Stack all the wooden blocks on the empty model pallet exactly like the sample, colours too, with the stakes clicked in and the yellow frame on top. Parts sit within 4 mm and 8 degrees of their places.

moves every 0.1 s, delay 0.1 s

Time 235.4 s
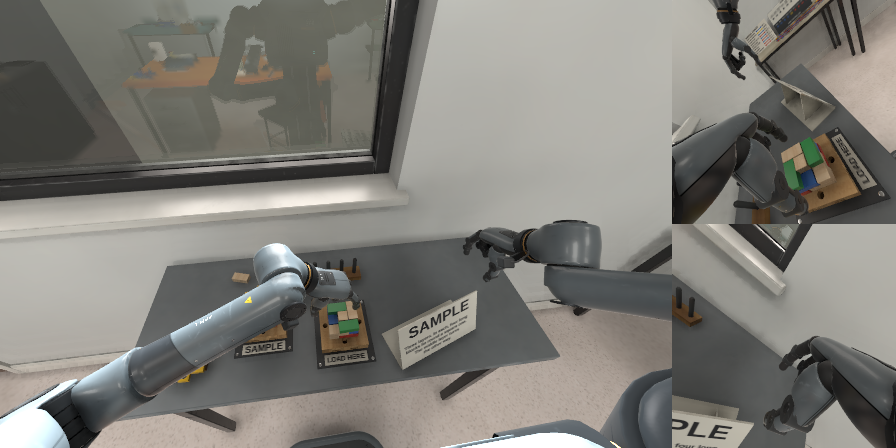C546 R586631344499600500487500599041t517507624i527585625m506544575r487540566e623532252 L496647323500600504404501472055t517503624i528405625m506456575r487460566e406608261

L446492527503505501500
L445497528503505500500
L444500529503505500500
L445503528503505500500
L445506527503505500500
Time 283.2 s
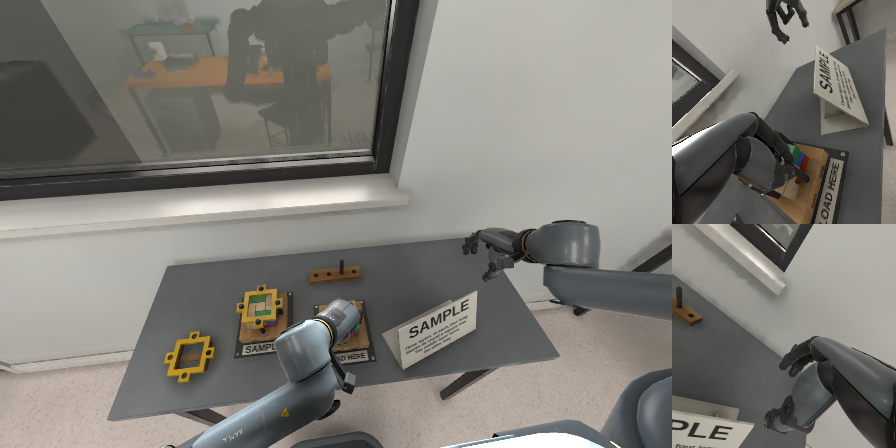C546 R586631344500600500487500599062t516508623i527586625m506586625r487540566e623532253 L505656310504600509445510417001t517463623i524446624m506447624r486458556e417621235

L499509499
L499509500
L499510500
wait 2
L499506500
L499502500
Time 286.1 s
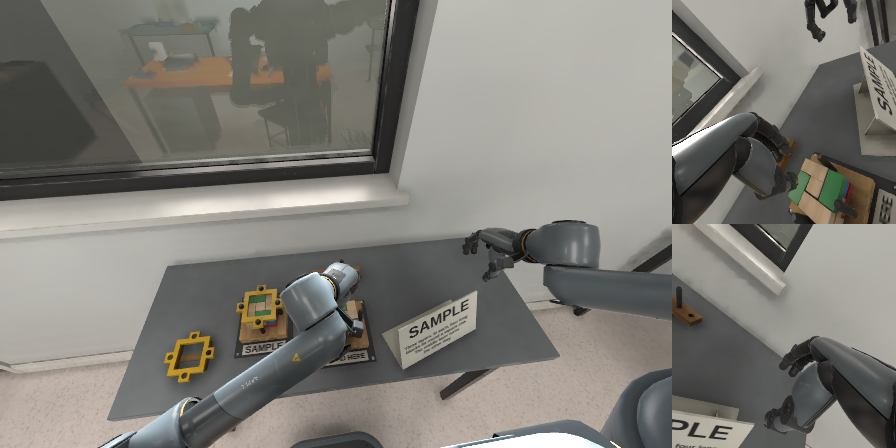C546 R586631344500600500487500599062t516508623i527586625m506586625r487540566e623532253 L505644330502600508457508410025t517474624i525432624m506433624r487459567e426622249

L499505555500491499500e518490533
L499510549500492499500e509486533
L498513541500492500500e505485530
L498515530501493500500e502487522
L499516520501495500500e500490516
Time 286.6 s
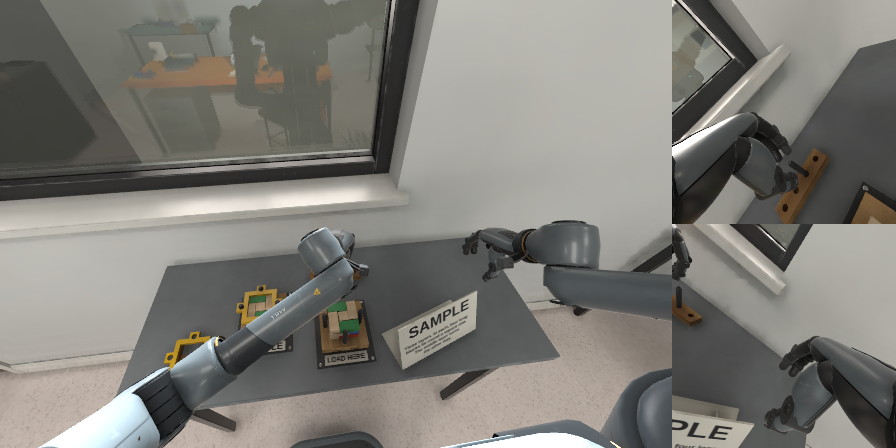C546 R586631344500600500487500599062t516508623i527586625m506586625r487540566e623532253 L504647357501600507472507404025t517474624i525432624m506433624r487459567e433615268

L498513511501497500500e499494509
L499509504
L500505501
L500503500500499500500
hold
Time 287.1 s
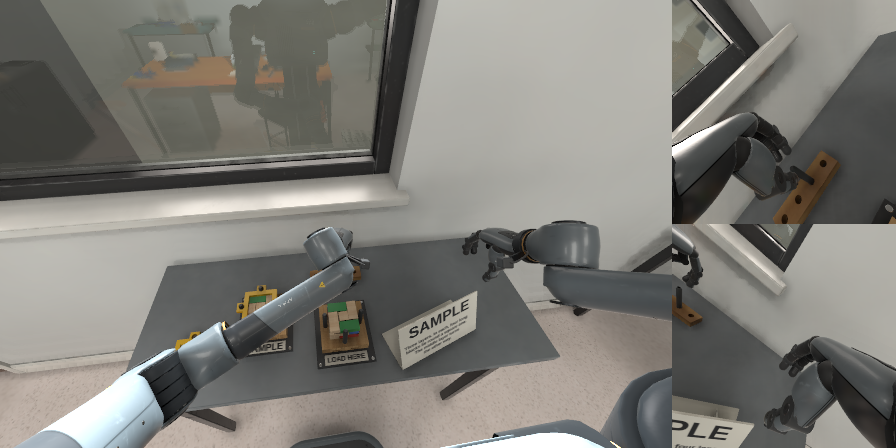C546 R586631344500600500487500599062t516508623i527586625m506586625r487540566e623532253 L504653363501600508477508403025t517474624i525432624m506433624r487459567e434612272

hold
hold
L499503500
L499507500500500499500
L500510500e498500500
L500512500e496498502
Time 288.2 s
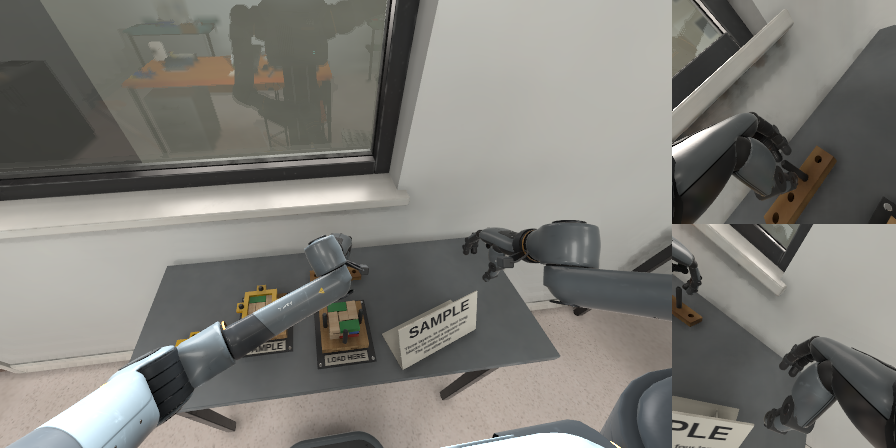C546 R586631344499600500487500599062t516508623i527586625m506586625r487540566e623532253 L504659363501600508478508403025t517474624i525432624m506433624r487459567e432611273

hold
Lt500498500i500502500m500502500
Lt500495500i500504500m500505500
hold
Lt500496500i500504500m500505500
Lt500496500i500504500m500505500
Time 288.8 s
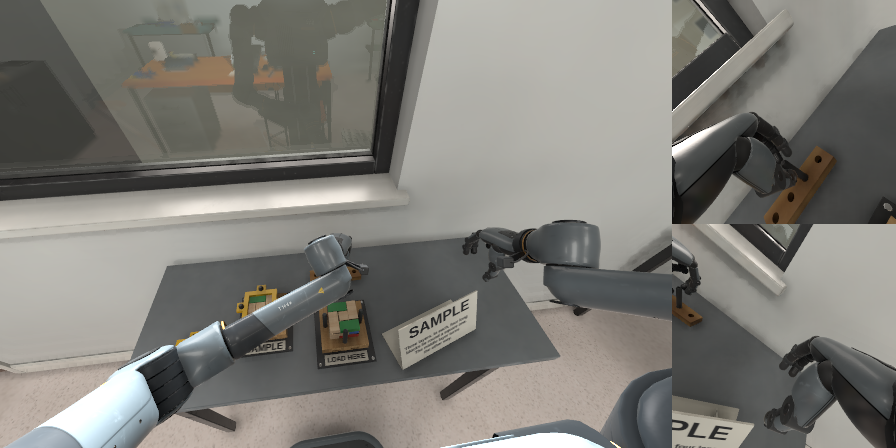C546 R586631344499600500487500599062t516508623i527586625m506586625r487540566e623532253 L504659363502600508478508403017t517470624i525436624m506437624r487459567e432611274

Lt500496500i500504500m500505500
Lt500496500i500504500m500505500
Lt500496500i500504500m500505500
Lt500496500i500505500m500505500
Lt500501500i500505500m500500499
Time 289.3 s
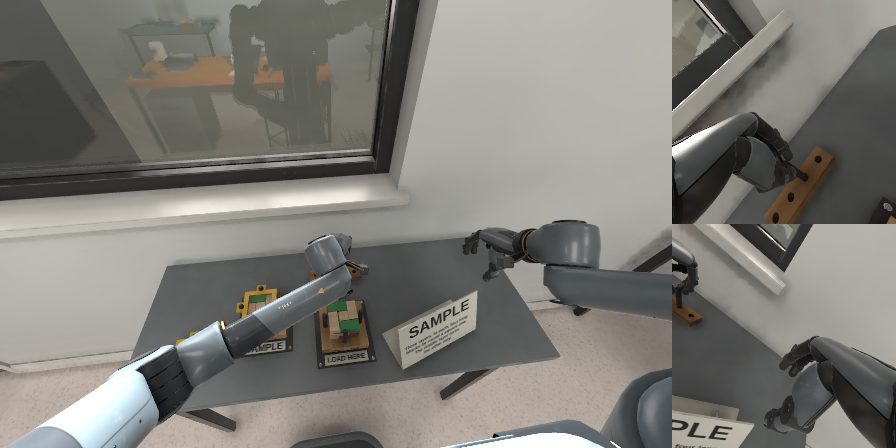C546 R586631344500600500487500599062t516508623i527586625m506586625r487540566e623532253 L504659363502600508478508403006t517465624i525442625m506444625r487459567e432611274

Li500505500m500499499
Lt500493498i500502499m500504498
Lt502482494i500505497m500509497r500500497
Lt502481494
L500499500t502481493i499507497m500509496r500500497
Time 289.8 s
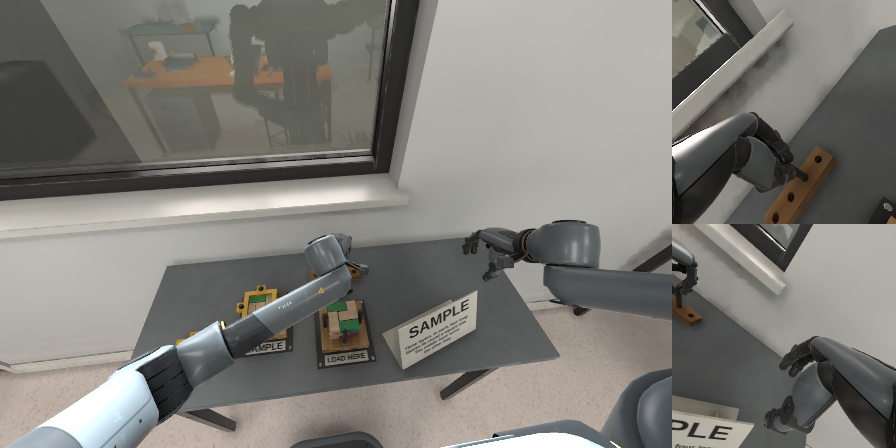C546 R586631344499600500487500599062t516508623i527586625m506586625r487540566e623532253 L504659363502600508478508403002t517464623i524444624m506445625r487459565e432611274

L500495500i499508497m500510495r500500497
L500488500t502482493i499509497m500511495r500500497
L499476498500499500500t502481493r500500497
L499466493500497500500r500500497
L499462481500493500500t502479492i499509496m500512494
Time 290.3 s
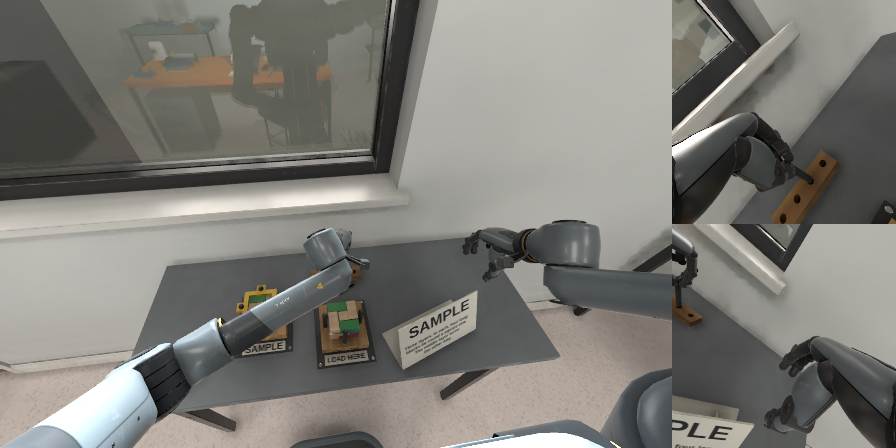C546 R586631344499600500487500599062t516508623i527586625m506586625r487540566e623532252 L504651362502600508479508403001t518463623i524445624m506445625r487459560e431611274

L499463468500489500500t502477490i499511495m500513493r500499497
L498470457500486500500t502475489m500514492e500509485
L498481454499485500500
L498493458499486501500t502476490r500499499
L499504466499488501500
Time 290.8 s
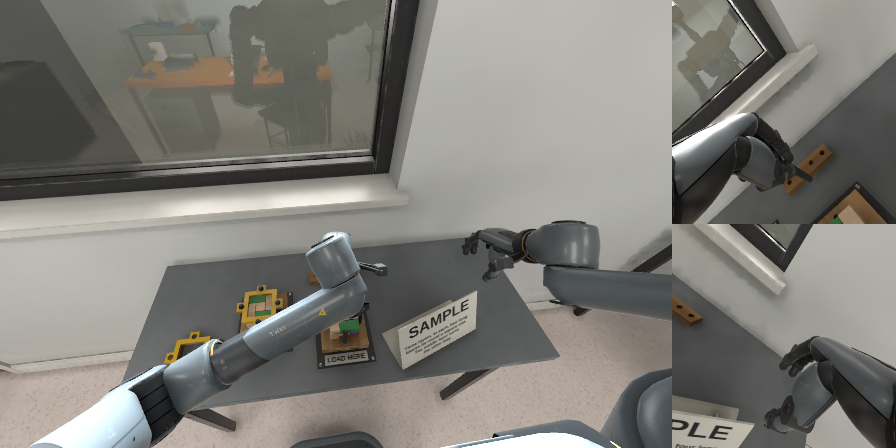C546 R586631344500600500487500599062t516508623i527586625m506586625r487540566e623532253 L503636343501600508502508400001t517462623i524445624m506445624r487458557e430615268

L500515479499492500500
L500522491500496500500
L499518498500498501500
L500512499
L500506500
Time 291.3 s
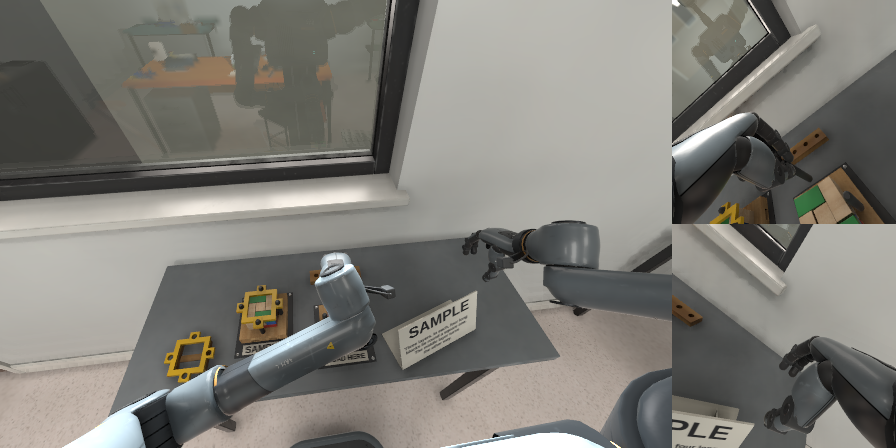C546 R586631344500600500487500599062t516508623i527586625m506586625r487540566e623532253 L502644335499600508512508401001t517462623i524445624m506445624r486457557e432619260

L500503500
hold
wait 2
L500501498
L501503497499500501500
L501506496498500503500
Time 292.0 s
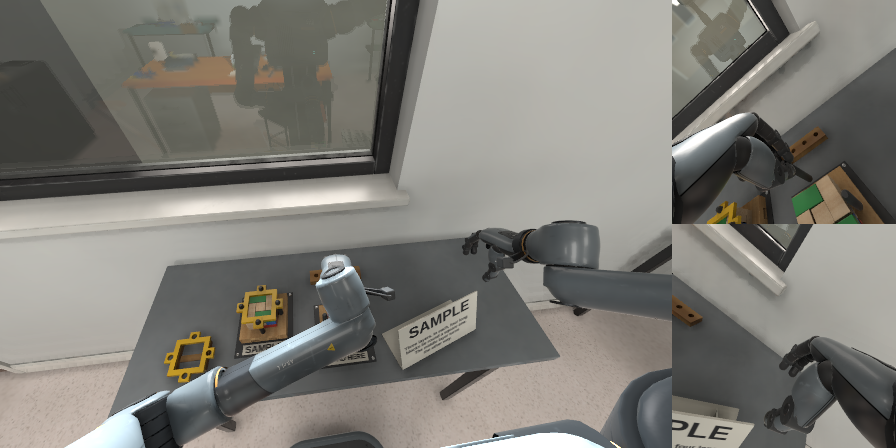C546 R586631344500600500487500599062t516508623i527586625m506586625r487540566e623532253 L502645335499600508512508401001t517462623i524445624m506445624r486457557e432619260

L501509495e500499502
L501510497499500501500
L500510500
L500507500
L500504500
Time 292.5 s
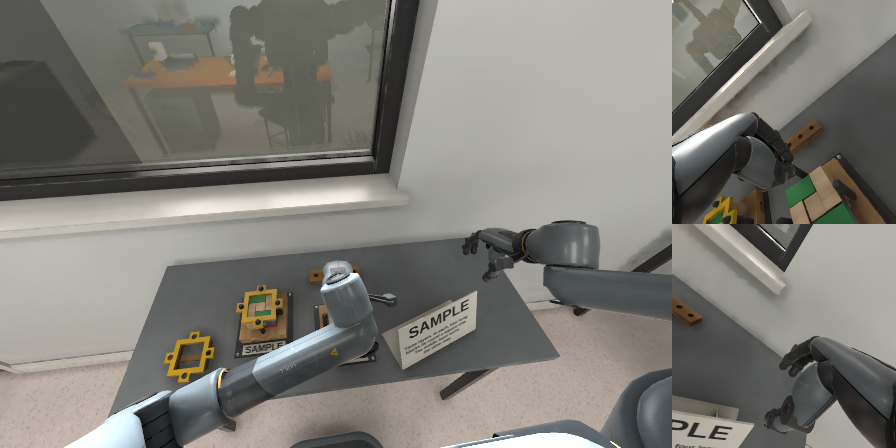C546 R586631344500600500487500599062t516508623i527586625m506586625r487540566e623532253 L503650334496600506512506401001t517462623i524445624m506445624r486457557e432619260

hold
hold
hold
L499501499
L499503498
L500504498t501476490i499510496m500515492
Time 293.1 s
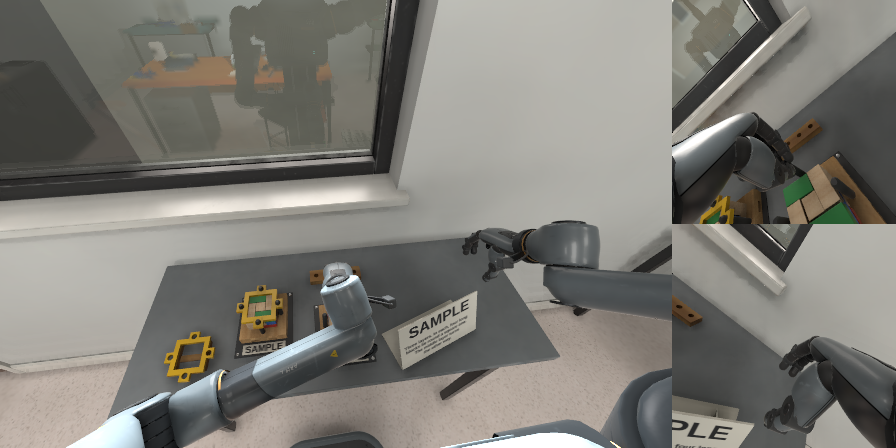C546 R586631344499600500487500599062t516508623i527586625m506586625r487540566e623532253 L503651333496600506512506401001t517462623i524445624m506445624r486457557e432619259

L500505499
L500505500
L500505500
L500505500
L500505500
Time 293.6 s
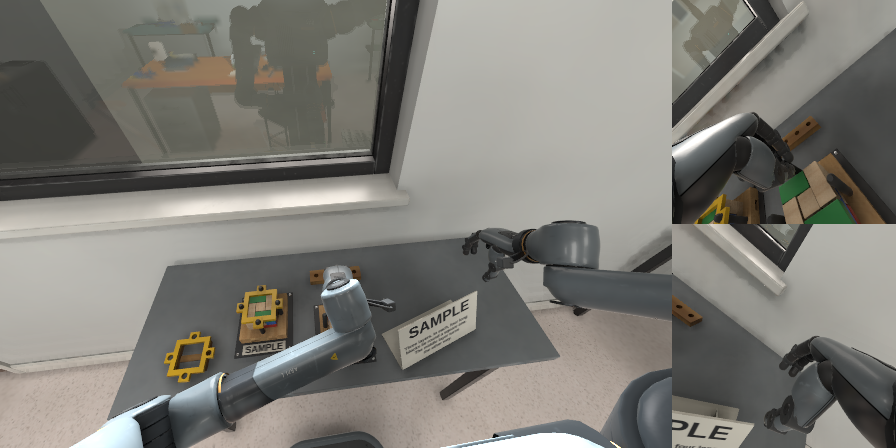C546 R586631344499600500487500599062t516508623i527586625m506586625r487540566e623532253 L503654333496600506512506401001t517462623i524445624m506445625r486457557e432620259

L499505500
L499504500
L500504500
L500503500
L500503499
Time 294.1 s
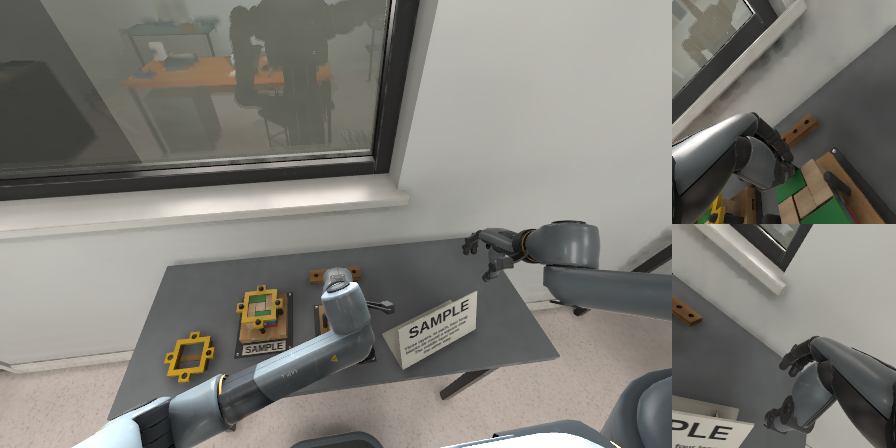C546 R586631344500600500487500599062t516508623i527586625m506586625r487540566e623532253 L503656333496600506512506401001t517462623i524445624m506445624r486457557e432620258

L500500500
hold
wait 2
Lt501477490m500516491
hold
L499501500
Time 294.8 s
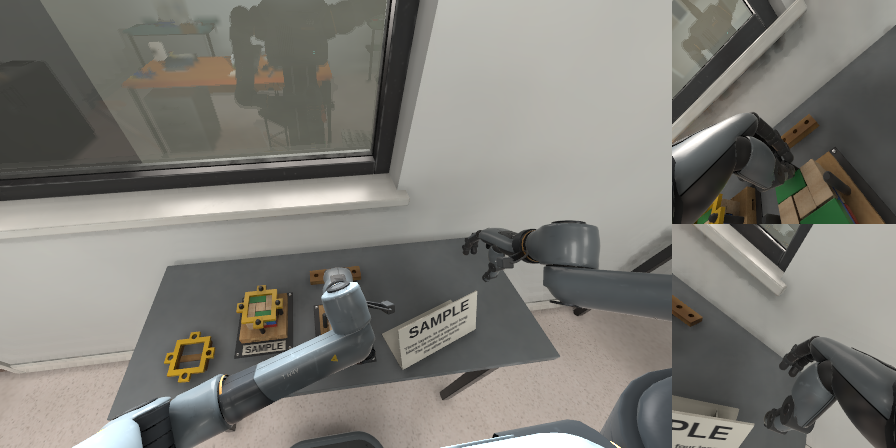C546 R586631344499600500487500599062t516508623i527586625m506586625r487540566e623532253 L503656333496600506512506401001t517462623i524445624m506445624r486457557e432620258

L499504500
L500506500
L500508499
L499509499
L499510500
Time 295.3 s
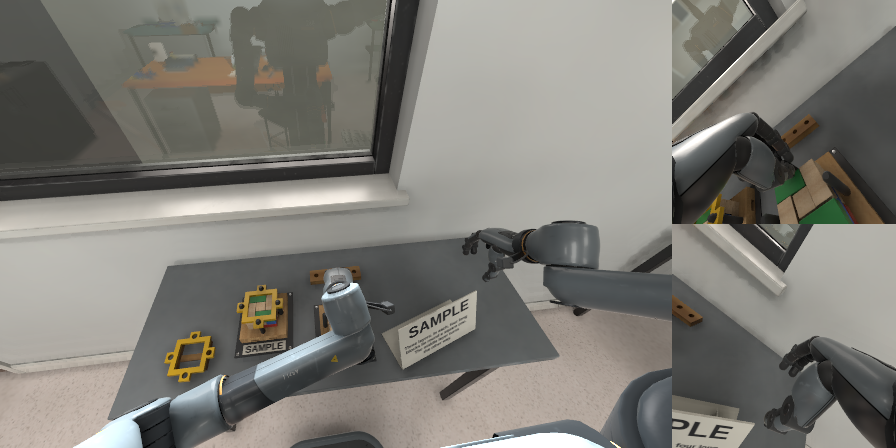C546 R586631344500600500487500599062t516508623i527586625m506586625r487540566e623532253 L503657334496600506512507401001t517462623i524445624m506446624r486457557e432620258

hold
L499509500499500501500
L499507500
L499504500
L499501500
L499498500
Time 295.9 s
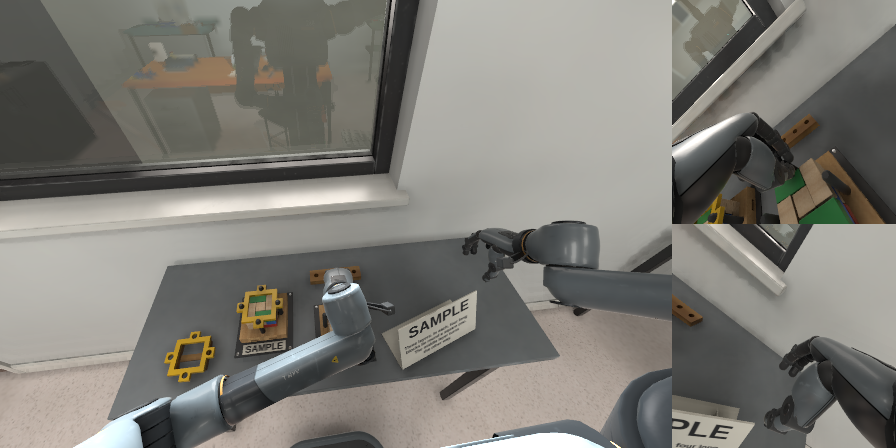C546 R586631344499600500487500599062t516508623i527586625m506586625r487540566e623532253 L503657334495600506512507401001t517462623i524445624m506446624r486457557e432620258

L499497500
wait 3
Lt500487495i500505498m500509495
Lt500499500i500501500m500501500
Lt500501500i500499500m500499500
Lt500501500i500498500m500498500
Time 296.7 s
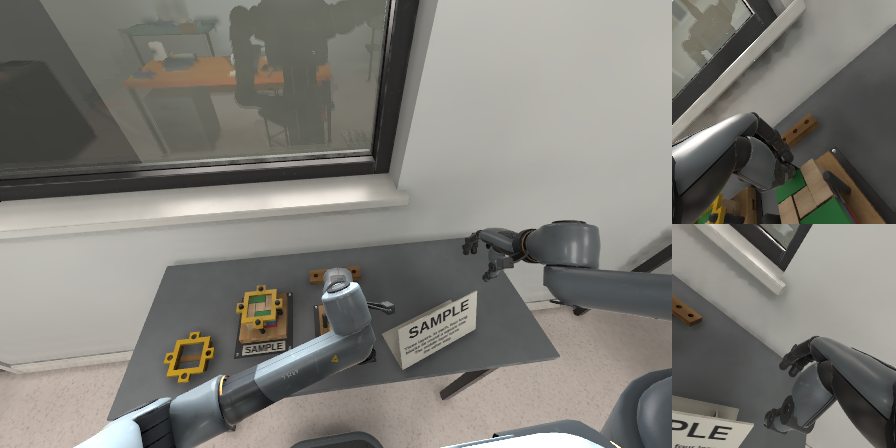C546 R586631344499600500487500599062t516508623i527586625m506586625r487540566e623532253 L502656333495600506512506401002t517464623i524444624m506445625r486457557e432620258

Lt500501499m500498499
Lt500502499i500498499m500498499
L500499499t500507500i501492500m500491500r500501503
L500497499t500513500i502484500m500486500r500501505
L500493500t500516500i502482500m500483500r500501505
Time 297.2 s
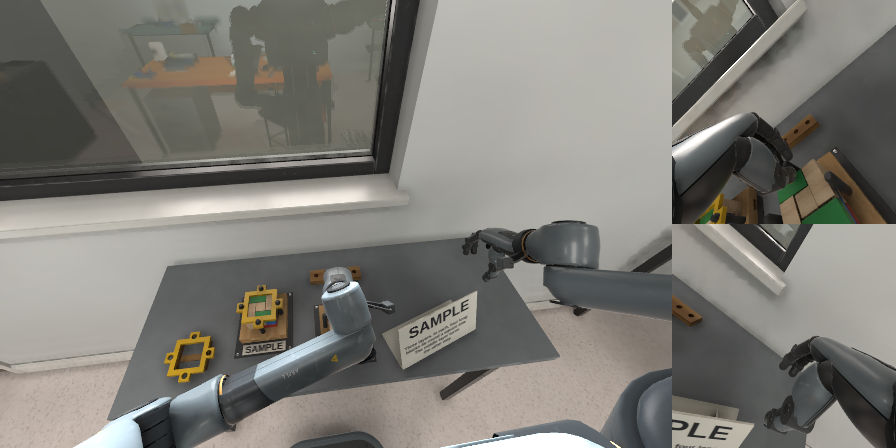C546 R586631344500600500487500599062t516508623i527586625m506586625r487540566e623532253 L502656333495600506512506401011t517468623i525440624m506440624r487458557e432620258

L500488500t499518500i502482500m500482500r500501506
L500481499t499515500i501486500m500484500r500501505
L500476499r500501504
L500480500t500505500
L501487500
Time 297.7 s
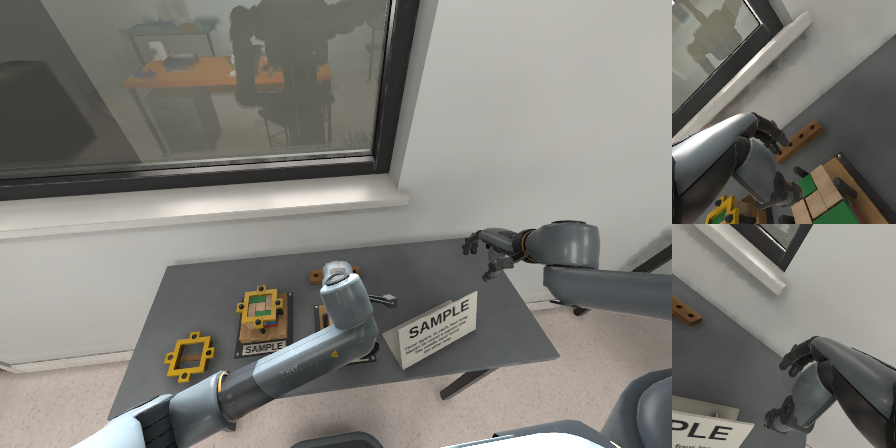C546 R586631344499600500487500599062t516508623i527586625m506586625r487540566e623532253 L502647333495600506512506401059t516491623i527415624m506415624r487460566e433620259

Le499498504
L500498500
hold
hold
hold
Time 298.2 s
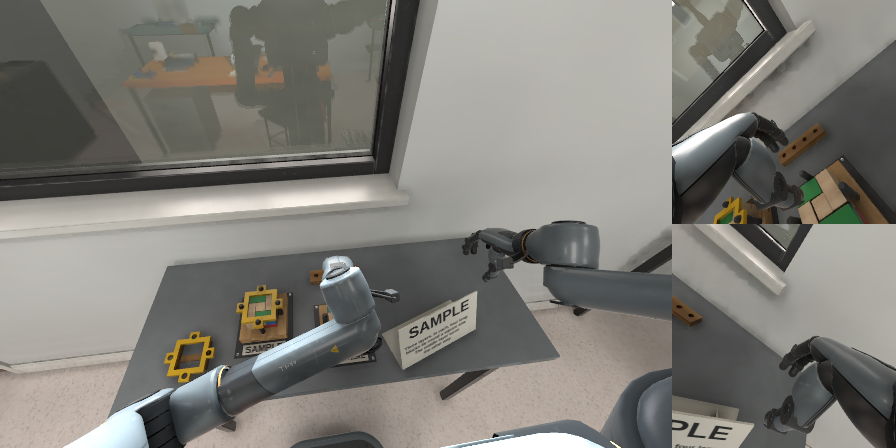C546 R586632344500600500487500599062t516508623i527586625m506586625r487540566e623532253 L503644333495600506512506401062t516493623i527414624m506414624r487460566e433619261

Lt500502500i500497501m500505499
Lt500508501i501491502m500521491
Lt500515500i501486501m500535473
Lt501517498i502485498m500534461
Lm500520463
hold
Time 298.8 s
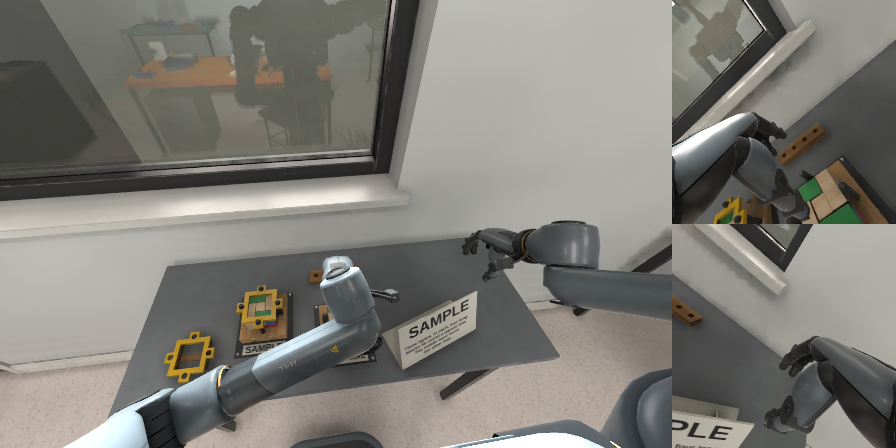C546 R586632344499600500487500599062t516508623i527586625m506586625r487540566e623532253 L503644333495600506512506401067t516507624i529399625m506449598r487460566e433619261

hold
Lt500501500m500500497
Lm500500498
L499499500500499500500
L496497499500496500500
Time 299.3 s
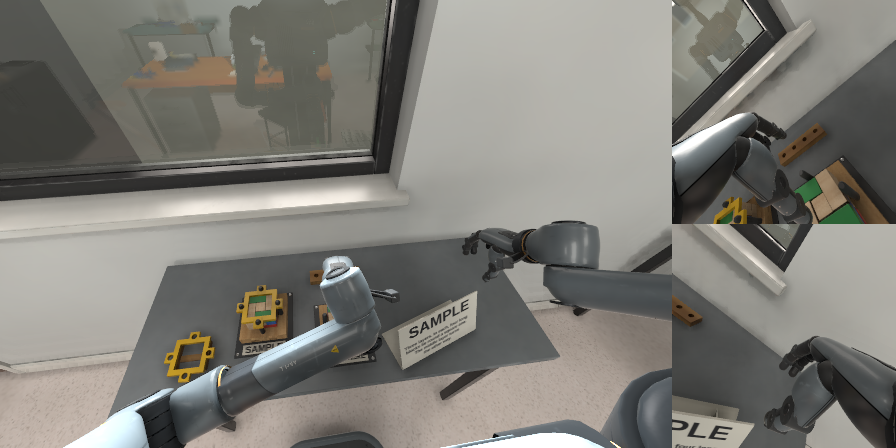C546 R586632344499600500487500599062t516508623i527586625m506586625r487540566e623532253 L503644333495600506512506401069t517513622i529399625m506456575r487460566e433619261

L488496496500492499500
L479495493500488499500
L467496490499485499500
L457498487499483499500
L450502484499482500500e480504476
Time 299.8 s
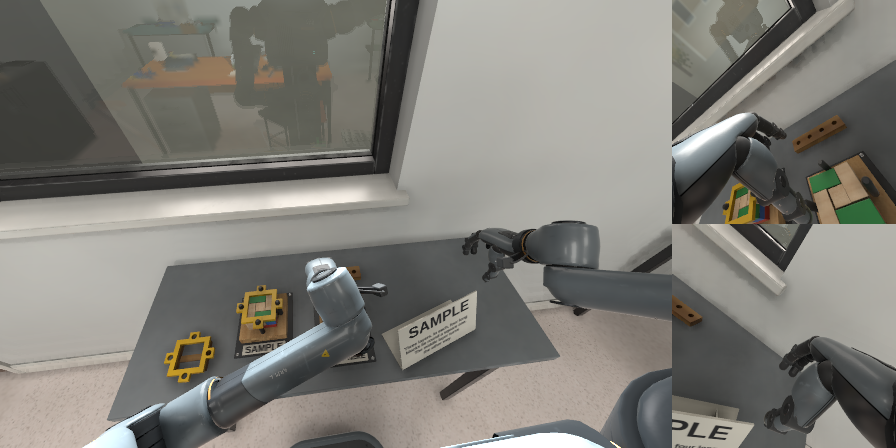C546 R586632344499600500487500599062t516508623i527586625m506586625r487540566e623532253 L491642329496600504532505405069t517513622i529399625m506456575r487460566e431621256

L448503484499482500500e478502474
L446504484499482499500e478501471
L446506483499482499500e479499469
L446508483499483500500
L446508483500483500500
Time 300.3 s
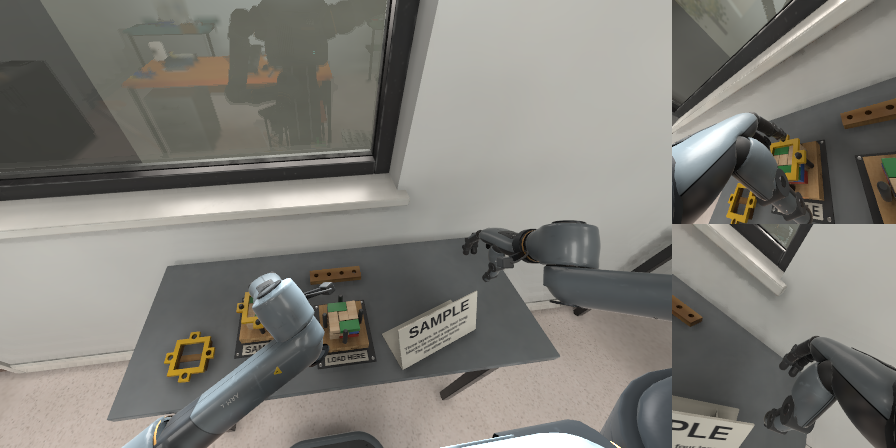C546 R586631344499600500487500599062t516508623i527586625m506586625r487540566e623532253 L465643321497600502559503419069t517513622i529399625m506456575r487460566e419622240

L446510484500483500500
L446511484499483500500e485493470
L447513483499482500500e486492471
L448515484500482499500e490492471
L449518484500483499500e493492473
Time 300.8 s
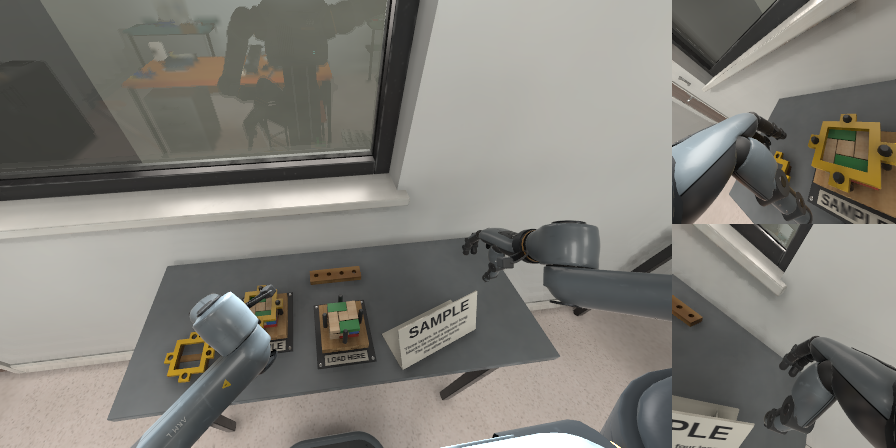C546 R586631344499600500487500599062t516508623i527586625m506586625r487540566e623532253 L433650311498600500584502445069t517513622i529399625m506456575r487460566e411618222

L452520485500483500500e496493477
L457522487500483500500e499495482
L464523489500485500500
L474523492500488500500
L484522495500490500500
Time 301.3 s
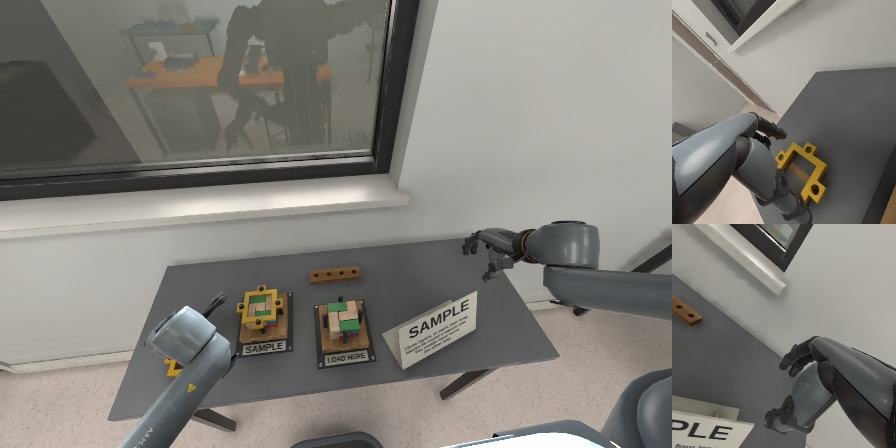C546 R586632344500600500487500599062t516508623i527586625m506586625r487540566e623532253 L410661304500600500596500472069t517513622i529399625m506456575r487460566e409615211

L492517497500493500500
L497511499
L499506500500499500500
L500503500500499500500
L500501500
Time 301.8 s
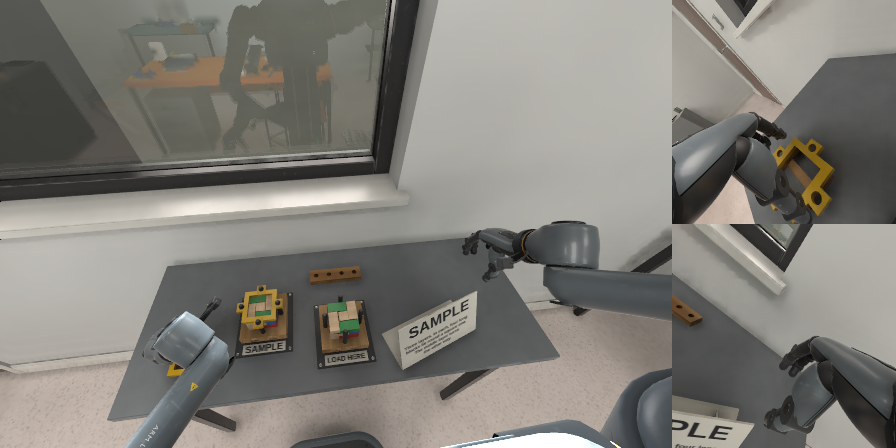C546 R586632344500600500487500599062t516508623i527586625m506586625r487540566e623532253 L407668303500600500598500481069t517513622i529399625m506456575r487460566e411616210

hold
hold
L500501498
L500504497500499500500
L501508497
L501511497
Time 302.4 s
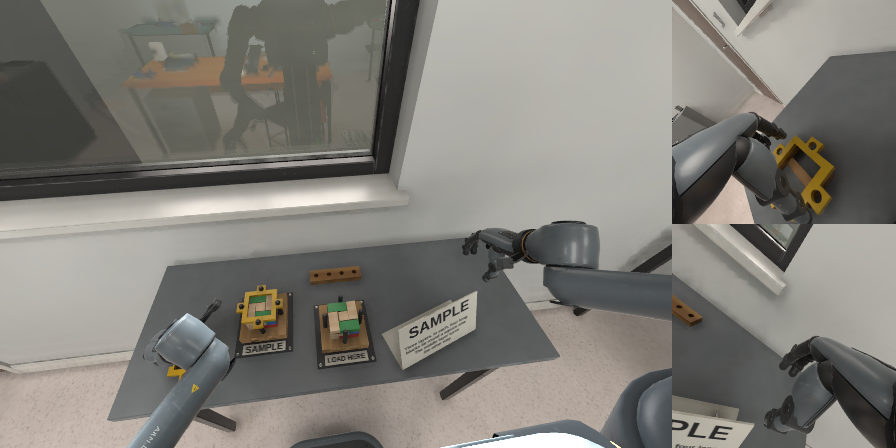C546 R586632344500600500487500599062t516508623i527586625m506586625r487540566e623532253 L407670302500600500598500482069t517513622i529399625m506456575r487460566e412617210

L501512498
L500510499
L500506500
L500504500
hold
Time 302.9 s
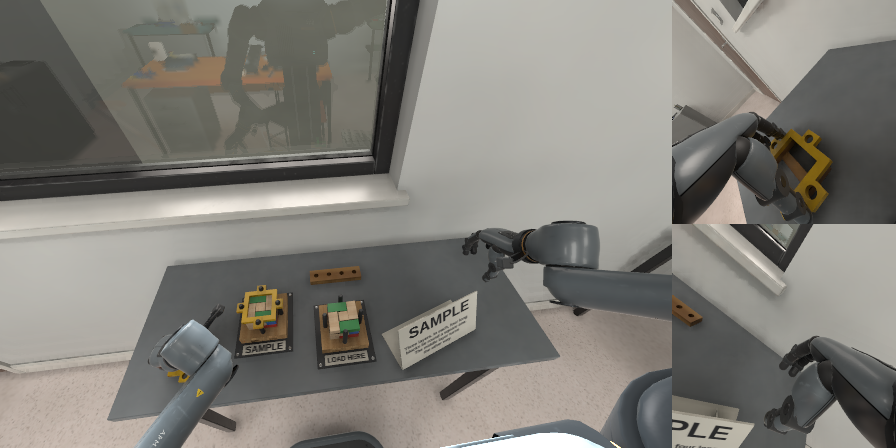C546 R586632344500600500487500599062t516508623i527586625m506586625r487540566e623532253 L407675301500600500598500482069t517513622i529399625m506456575r487460566e413617209

hold
Li501495498
hold
Li501496499
hold
Lt500498501i500501501
Lt500492502i499509501
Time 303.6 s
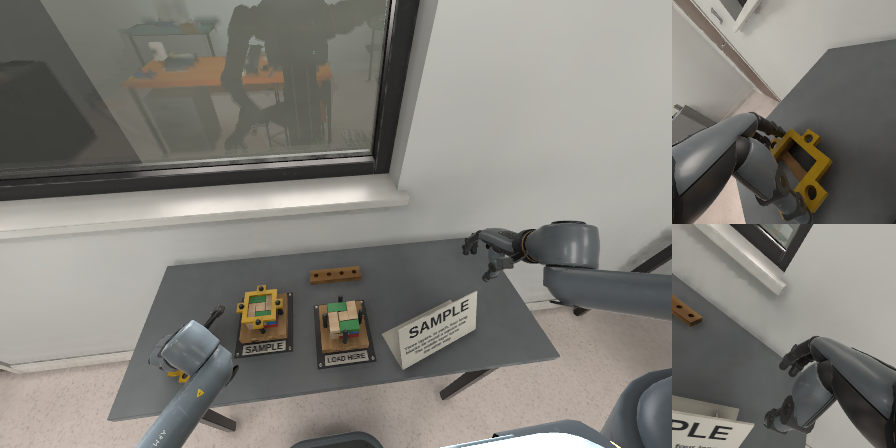C546 R586632344500600500487500599062t516508623i527586625m506586625r487540566e623532253 L407675301500600500598500482071t517513622i529395624m506456575r487460566e413617209

Lt500488502i499511501
Lt500496501i500502500
L500501500t500491503i500505502m500500498r500500499
Lt500486504i499512504m500500497r500500497
L500500500t501484503i499517503m500500497
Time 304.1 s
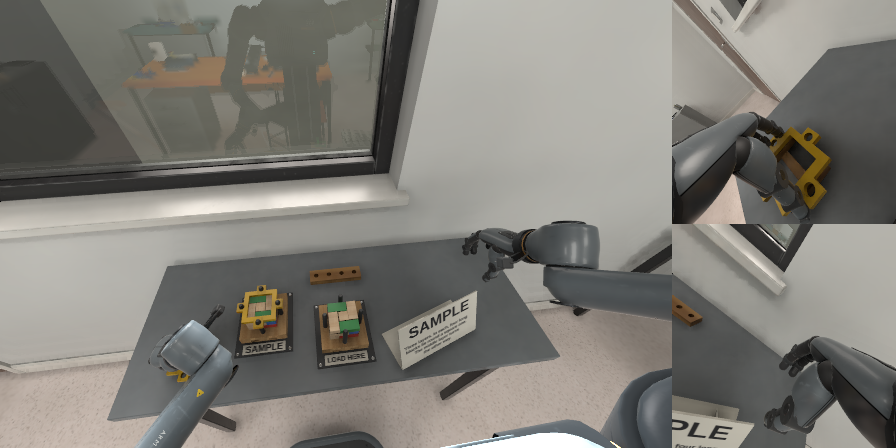C546 R586632344499600500487500599062t516508623i527586625m506586625r487540566e623532253 L407675301500600500598500482063t517507623i528400625m506456574r487460566e413617209

L500496500i499517503m500500497r500500497e496499501
L500489500m500500497r500500497
L502477500500503500500m500500497r500500497
L505467501500506500500m500500497r500500497
L515462503500512500500
